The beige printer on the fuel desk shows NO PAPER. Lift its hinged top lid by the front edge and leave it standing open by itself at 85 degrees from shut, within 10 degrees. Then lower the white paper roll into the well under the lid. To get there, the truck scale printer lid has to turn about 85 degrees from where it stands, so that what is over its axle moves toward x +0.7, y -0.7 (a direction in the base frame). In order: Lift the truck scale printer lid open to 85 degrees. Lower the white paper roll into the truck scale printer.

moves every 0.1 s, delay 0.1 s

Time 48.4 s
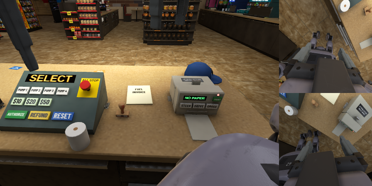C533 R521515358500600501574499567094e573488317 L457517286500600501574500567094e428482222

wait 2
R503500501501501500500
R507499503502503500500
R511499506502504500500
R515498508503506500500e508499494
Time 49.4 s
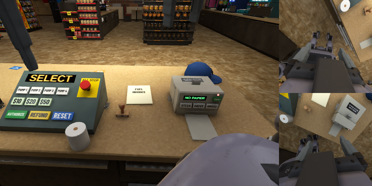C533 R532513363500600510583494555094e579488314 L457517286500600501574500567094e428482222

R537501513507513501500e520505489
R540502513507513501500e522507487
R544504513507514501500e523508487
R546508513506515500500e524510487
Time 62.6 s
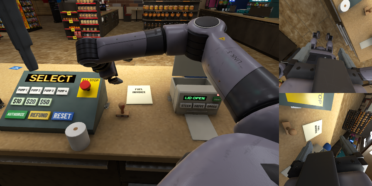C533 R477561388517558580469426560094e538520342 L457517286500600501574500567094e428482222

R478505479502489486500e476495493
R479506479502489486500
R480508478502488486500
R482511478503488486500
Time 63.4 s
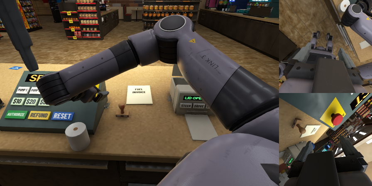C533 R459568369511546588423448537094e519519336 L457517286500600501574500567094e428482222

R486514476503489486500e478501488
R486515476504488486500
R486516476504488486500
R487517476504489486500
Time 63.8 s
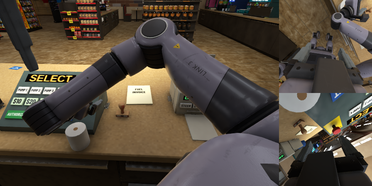C533 R453575358504539592409464519094e510521331 L457517286500600501574500567094e428482222

R488518476505489486500
R490519476505489486500
R491519477505490487500
R492517480504491488500
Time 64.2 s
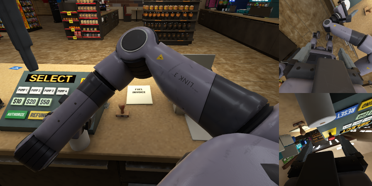C533 R448583348496532595401485502094e501524325 L457517286500600501574500567094e428482222

R494514484503493491500
R496509490503495494500
R498505494501497497500
R499502497500499499500
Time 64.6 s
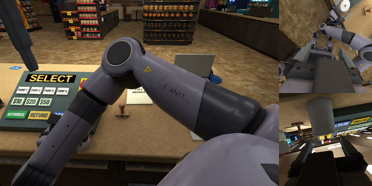C533 R445589341490528596400499490094e495528321 L457517286500600501574500567094e428482222

hold
hold
hold
R500504501
R500510502
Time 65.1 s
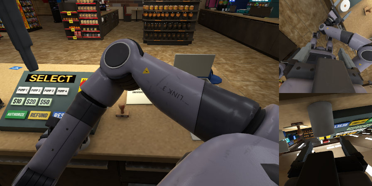C533 R445589340490528596401500489094e495528320 L457517286500600501574500567094e428482222

R499519503
R499525503
R499526504e495517497
R499523505e496515497
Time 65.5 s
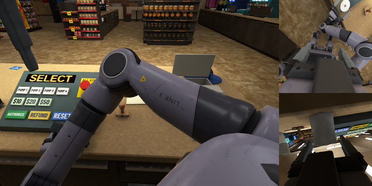C533 R444596341490527596401500490094e493534320 L457517286500600501574500567094e428482222

R500516504e498509498
R500510503
hold
hold
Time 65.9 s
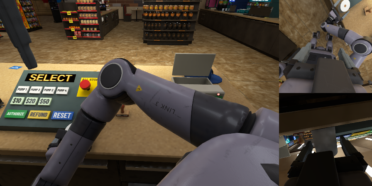C533 R444603343490527596401500489094e492538319 L457517286500600501574500567094e429481222

hold
R500500500500500500460
R500500500500500500460
R500500500500500500460
R500500500500500500460
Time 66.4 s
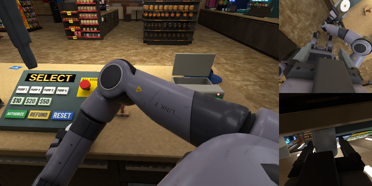C533 R444603343490527596401500489072e492538319 L457517286500600501574500567094e429481222

R500500500500500500490
R500500500500500500490
R500498500500500500490
R500494500
R500485500
R500476499
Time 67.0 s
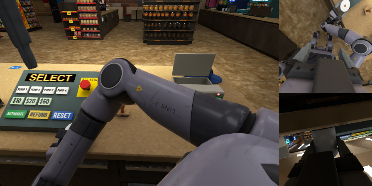C533 R444602343490528595401500489069e493536319 L457517286500600501574500567094e429481222

R501470499
R503465501499501500500
R508463504498503502500
R515464508496505505500
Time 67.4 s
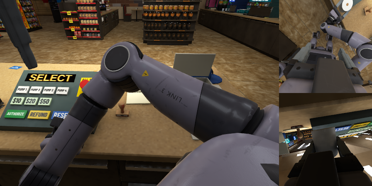C533 R445590343490529595401500490069e495528321 L457517286500600501574500567094e429481222

R523467513494507507500
R530470517492509508500e534475519
R534472519491511509500e539477519
R535473519490511510500e544482519
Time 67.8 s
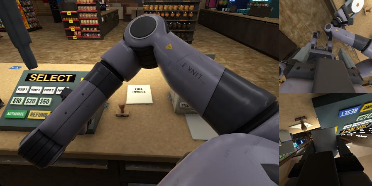C533 R454576348496537593401490500069e508517328 L457517286500600501574500567094e428482222

R536476519490511510500e547486517
R536480520490512510500e547490514
R536486519490512510500e546495512
R535492518490511510500e546500511
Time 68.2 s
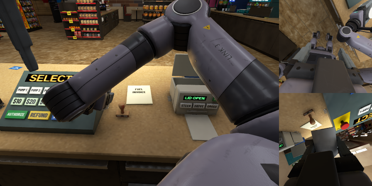C533 R470566356504551586405476519069e528511336 L457517286500600501574500567094e428482222

R535496518490511510500e545504509
R535499518490511510500e545506506
R535501518490511511500
R535501518490511510500
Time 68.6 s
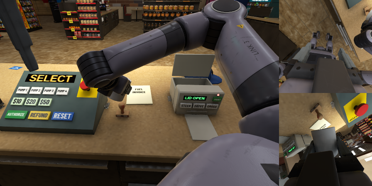C533 R485564364509565576414466539069e548512340 L457517286500600501574500567094e428482222

R535500518490511510500
R535500517490511510500
R534501517490511510500
R534500517490511510500
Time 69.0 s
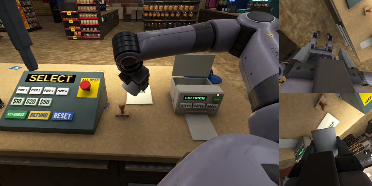C533 R501565372509577563428461558069e567518339 L457517286500600501574500567094e428482222

R534500517490512510500
R534500517490511510500
R534500517491511510500
R534500517490511510500
